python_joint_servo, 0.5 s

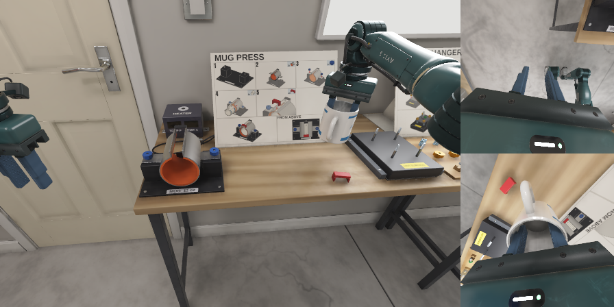R joints 98 26 -86 29 -92 100 -138, 630 -355 129, 0 1 -100, 64 77 1, 44. L joints 98 64 -79 105 98 -106 -147, 430 318 147, 0 0 -100, -16 -99 0, 34. Torso joints 268. Base. Head -5 36. Camera 117 -9 411, 80 -7 -59, -9 -100 0
right.servo_j([1.718, 0.458, -1.508, 0.498, -1.611, 1.747, -2.412])
right.gripper.move(0.044)
left.servo_j([1.705, 1.114, -1.378, 1.827, 1.712, -1.851, -2.566])
left.gripper.move(0.034)
torso.move(0.268)
base.move(0.000, 0.000, 0.000)
head.move(-0.089, 0.630)

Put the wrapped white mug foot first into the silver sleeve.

right.servo_j([1.720, 0.461, -1.508, 0.504, -1.610, 1.750, -2.410])
right.gripper.move(0.060)
left.servo_j([1.706, 1.115, -1.378, 1.829, 1.712, -1.851, -2.565])
base.move(-0.013, 0.012, -0.002)
